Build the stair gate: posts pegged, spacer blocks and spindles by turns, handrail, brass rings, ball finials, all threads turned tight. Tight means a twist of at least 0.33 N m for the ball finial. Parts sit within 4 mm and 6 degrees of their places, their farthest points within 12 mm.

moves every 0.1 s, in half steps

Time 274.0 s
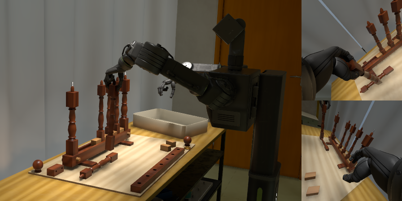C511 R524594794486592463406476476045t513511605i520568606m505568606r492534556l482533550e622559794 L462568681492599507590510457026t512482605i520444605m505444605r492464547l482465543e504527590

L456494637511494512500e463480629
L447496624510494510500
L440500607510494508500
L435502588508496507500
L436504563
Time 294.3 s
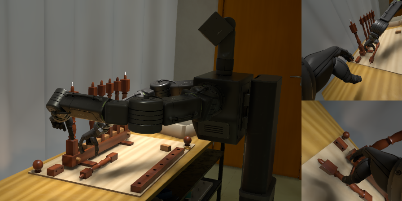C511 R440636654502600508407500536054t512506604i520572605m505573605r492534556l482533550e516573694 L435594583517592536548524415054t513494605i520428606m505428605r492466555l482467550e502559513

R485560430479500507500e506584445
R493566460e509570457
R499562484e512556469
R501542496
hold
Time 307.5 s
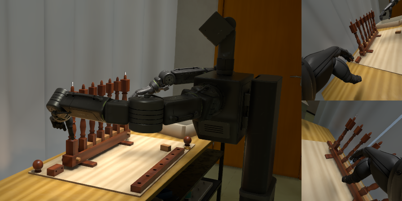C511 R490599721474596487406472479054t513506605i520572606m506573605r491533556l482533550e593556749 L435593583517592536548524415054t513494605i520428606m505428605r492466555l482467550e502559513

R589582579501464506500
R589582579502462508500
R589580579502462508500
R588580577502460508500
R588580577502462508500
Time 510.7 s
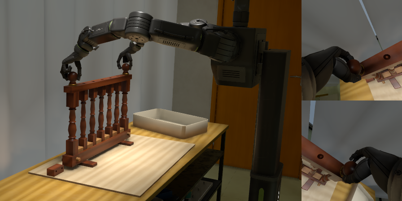C511 R466558788501600500411501546050t512508605i520570605m505570605r492533555l482533550e563503777 L418559675504600498595495469035t513491605i520443606m505443606r492466556l482468549e492501617

L504494499503650503500t502471494i498514495m499513494l501500498
L502494500505636503500t501470492i498517494m500513494r500500497
L502492500505616503500t497476495i498517495m500510496l501500498
L507492503505582503500t495475493i498519493m501509496r500500498l500500498
Rt500501500 Lt496477494m500506497r500500498
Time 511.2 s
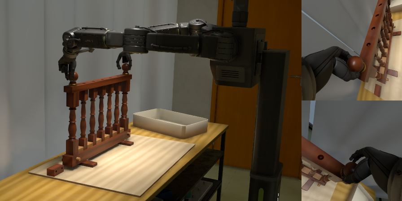C511 R466558788501600500411501546050t512508605i520570605m505570605r492533555l482533550e563503777 L416560674501600498544498410022t513482604i519443605m505452602r492466552l483467546e491514617

Lt499474492i498524492m500509498r500500498l500500498
Lt502475492m500507499r500500498
Lt505476492i497523492r500500498l500499498
Lt507478492i496516494m499507497r500500498
Lt504490497i498505500m499508497
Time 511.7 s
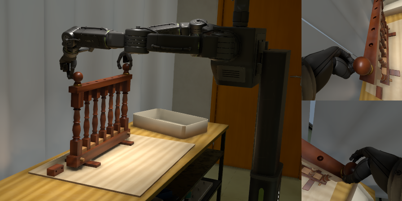C511 R466558789501600500411501546050t513508605i520570605m505570605r492533555l482533550e563503777 L417559675500600499539499408000t511464599i518461601m504458602r492467549l482466544e491514619

Lt504490496i498505499m500509497r499499498l500499499
Lt505488495i499507497m501508496
L508498498498496500500t504493497i500502498m500503498r500499500
L508498500498492500500t502508502i502487502m500489501r500501502l501501503
L510496500498470500500t502523504i502474503m501478503r500501505l501502504e500482480
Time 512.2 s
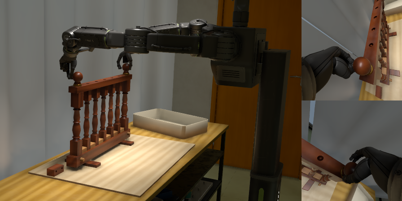C511 R466558789501600500411501546050t512508605i520570605m505570605r492533555l482533550e563503777 L417558675500600498541498409000t511467601i519454604m505454603r492466549l482466545e491514619

L513492501500444500500t502527504m501475503l500501505
L514492499500410500500t502526503i501481501m500480502r500500503
L514494499500380500500t504520500r500500502l500500502
Rt500502500 L512496499500360500500t506515500r500500502e509432514
L511496504500350502500t508509499l500500501e507434558
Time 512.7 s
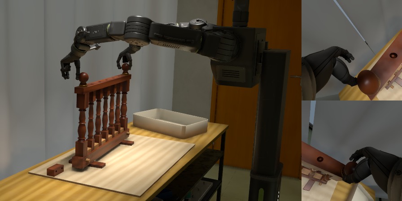C511 R466558788501600500411501546049t513509605i520570605m505570605r492533555l482533550e563503777 L418558674504600498590496456055t506498603i520431606m505430606r492467554l482467549e492505612

L508496507501344504500t511504500l500500501e504454593
R505502505498500500500 L504496507499342504500t511501500r500499501e504480622
L503494503497354507500t507500501e504506630
L502494498497374505500t500495501
L503496495497412505500t496493501
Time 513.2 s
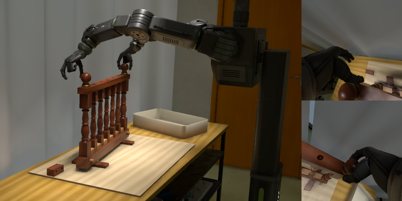C511 R467558789501600499411501546049t513509605i520570605m505571605r492533555l482533550e562503777 L418558676503600501587497549054t517497604i520430606m505430606r492466555l482467550e493500632

L505498495498448502500t495493500
R503496495
Rm500499500
hold
hold
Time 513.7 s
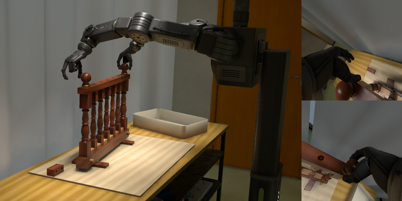C511 R466558789501600499411501546049t513509605i520570605m505571605r492533555l482533550e562503777 L419558676502600501578497562048t513491604i520430606m505430606r492466555l482467550e494502639

L503498495498502500500t500496500i500503500m500504500
Rm500498500 L503498495500504500500t500495500i500505500m500506500
L503498495500506500500t500495500
L503498497500512500500t500496500i500505500m500506500
L503498497500534500500t500496500i500506500m500506500
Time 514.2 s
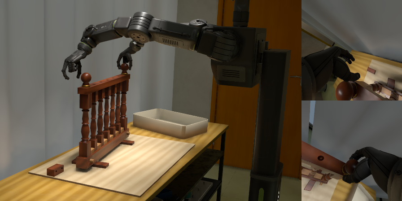C511 R466558789501600499411501546048t513509605i520570605m505570606r492533555l482533550e562503777 L418558675502600501581498559036t513486604i520436606m505437606r492466555l482467550e494502638

L503498497500562500500t500496500i500506500m500506500e496480444
L505500497500598500500t500496500i500506500m500506500
L505500497502626500500t500496500i500506500m500506500
Rm500498499 L507498496502646500500t500496500i500506500m500506500
L505496497502654502500t500496500i500506500m500506500e496536405
